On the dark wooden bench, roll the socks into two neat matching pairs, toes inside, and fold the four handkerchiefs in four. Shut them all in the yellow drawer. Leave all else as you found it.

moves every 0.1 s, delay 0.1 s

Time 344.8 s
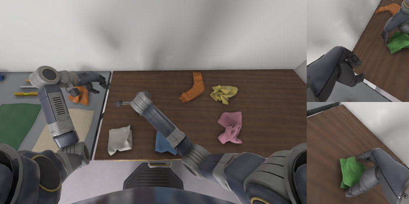C557 R484657343500600500495500600096t515488623i521605624m504606625r487607622l472603603e542627265 L433626351510599511436515424024t515473624i521433625m504434625r487433622l472431609e427624268 E500557

R501505499
R501505499
R501505499
R501505499
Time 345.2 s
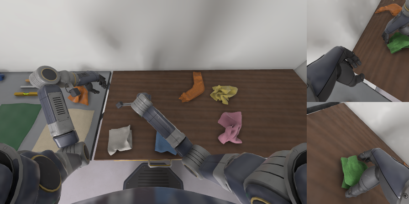C557 R484660343500600500495500600096t515488623i521605624m504606625r487607622l472603603e542628264 L433626351510599511436515424024t515473624i521433625m504434625r487433622l472431609e427624268 E500557

R501505499
R501504499
R501503499
R501503499
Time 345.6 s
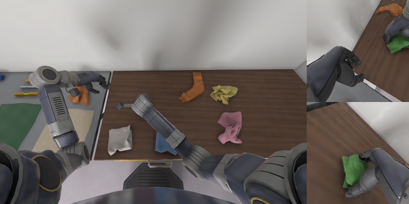C557 R484662343500600500495500600096t515488623i521605624m504606625r487607622l472603603e542628264 L433626351510599511436515424024t515473624i521433625m504434625r487433622l472431609e427624268 E500557

hold
hold
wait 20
Rt500510502i500496501m500496500r500496500l500496502
Rt500517502i500488501m500488500r500488500l500490505
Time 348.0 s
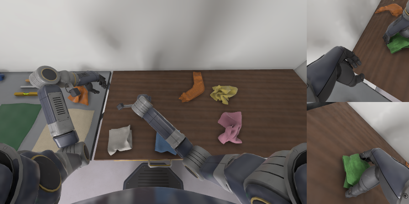C557 R484662343500600500495500600096t515488623i521605625m504606625r487606622l472603603e542628264 L433626351510599511436515424024t515473624i521433625m504434625r487433622l472431609e427624268 E500557

Rt500516501i500489500m500488500l500490505
Rt500511500i500492499m500488500r500490499l500489503
Rt500510499i500491499m500488500r500489500l500489502
Rt500513500i500488500m500488500r500489500l500487500
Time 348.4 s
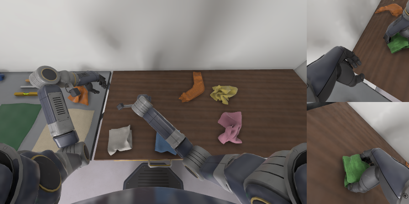C557 R484662343500600500495500600069t515507625i521591625m504591625r488592622l472588609e542628264 L433626351510599511436515424024t515473624i521433625m504434625r487433622l472431609e427624268 E500557

Rt500507500i500488500m500488500r500488500l500496500
Rt500504500i500490500m500489500r500489500l500496500
Rt500502500i500495500m500495500r500495500
Rt500503500i500497500m500497500r500496500
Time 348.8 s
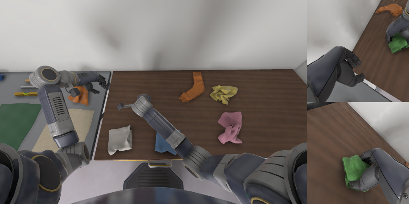C557 R484662343500600500495500600045t515516624i521576625m504576625r488578622l472579609e542628264 L433626351510599511436515424024t515473624i521433625m504434625r487433622l472431609e427624268 E500557

Rt500499500r500496500l500497500
Rt501514498i500492499m500495499r500493500l500494500
Rt502528493i500485497m500491498r500494500l500494500
Rt502529492i500484497m500490498r500495500l500495500
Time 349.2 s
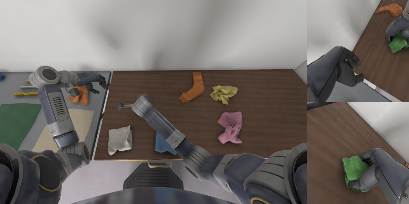C557 R484662343500600500495500600033t516524624i521571625m504573625r488572622l472573610e542628264 L433626351510599511436515424024t515473624i521433625m504434625r487433622l472431609e427624268 E500557

Rt501513496i500491498m500492499r500494500l500494500
Rt500500501i500496500r500493500l500493500
Rt499496502i500497500m500498500r500494500l500494500
R500499499t499495502i500498501m500498501r500495500l500495500
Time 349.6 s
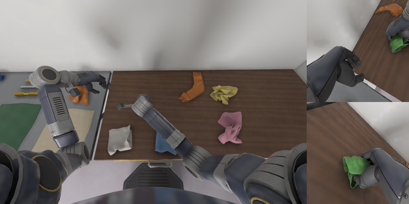C557 R484662343500600500495500600011t516537621i521563624m504564624r488564622l472566610e542628264 L433626351510599511436515424024t515473624i521433625m504434625r487433622l472431609e427624268 E500557

Rt499496502r500496500
Rt500497501l501497500
Rt500498501m500498500r500497500l501497500
hold
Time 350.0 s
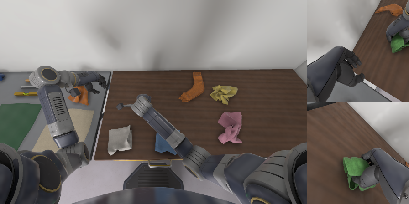C557 R484662343500600500495500600016t516531623i521562625m504563625r488560622l472561610e542628264 L433626351510599511436515424024t515473624i521433625m504434625r487433622l472431609e427624268 E500557

hold
R501499499500500501500r500498499l500499500
hold
Rt500499500r500499500
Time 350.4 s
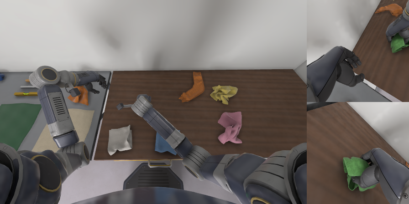C557 R484662343499600500495500600016t516530624i521561625m504562625r488557622l473559610e542628264 L433626351510599511436515424024t515473624i521433625m504434625r487433622l472431609e427624268 E500557

hold
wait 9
R500496499
R501493499
R501491499
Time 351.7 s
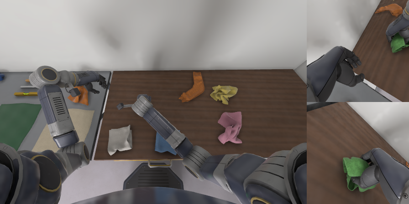C557 R484661343499600500495500600018t516529624i521561625m504562625r487557622l473559610e542628264 L433626351510599511436515424024t515473624i521433625m504434625r487433622l472431609e427624268 E500557

R501491500
R501491500
R501491499
R501491499
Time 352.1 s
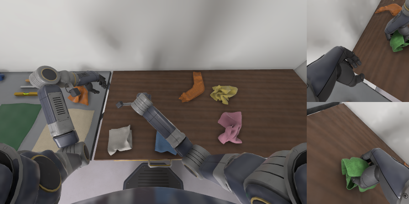C557 R484658343499600500495500600018t516529624i521561625m504562625r487557622l473559610e542627265 L433626351510599511436515424024t515473624i521433625m504434625r487433622l472431609e427624268 E500557

R500491499
R500490499
R501490499
R501490499
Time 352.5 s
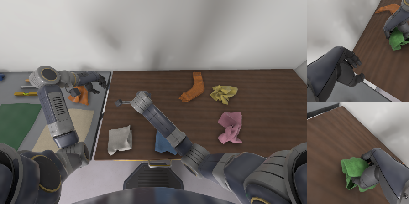C557 R484654343499600500495500600018t516529624i521561625m504562625r487557622l473559610e541627266 L433626351510599511436515424024t515473624i521433625m504434625r487433622l472431609e427624268 E500557

R501490499
R501491499
R501491500500499499500
R501491500
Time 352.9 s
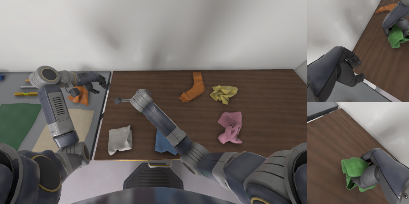C557 R484650343500600500495500600018t516529624i521561625m504562625r487557622l473559610e540626267 L433626351510599511436515424024t515473624i521433625m504434625r487433622l472431609e427624268 E500557

R501492499500500500500
R502494498
R503495498
R506496498
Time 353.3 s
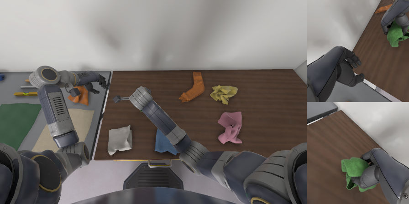C558 R484647343500600500494500600018t516529624i521561625m504562625r487557622l473559610e540626268 L433626351510599511436515424024t515473624i521433625m504434625r487433622l472431609e427624268 E500557

R510496497
R514495496
R518495496
R522496495
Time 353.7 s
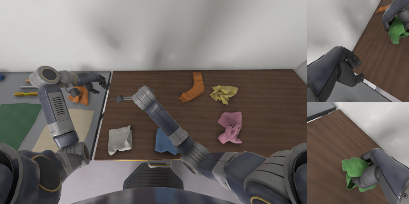C558 R489645342500600500494500600018t516529624i521561625m504562625r487557622l473559610e542627265 L433626351510599511436515424024t515473624i521433625m504434625r487433622l472431609e427624268 E500557

R526496493
R529496492
R531496492
R534497492
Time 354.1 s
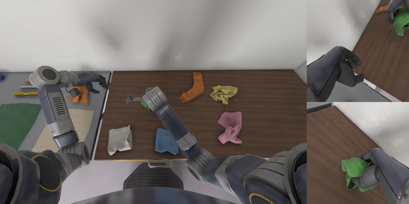C558 R500644339500600500494500600018t516529624i521561625m504562625r487557622l473559610e547630259 L433626351510599511436515424024t515473624i521433625m504434625r487433622l472431609e427624268 E500557

R536497491
R537497491
R537497490
R537498490
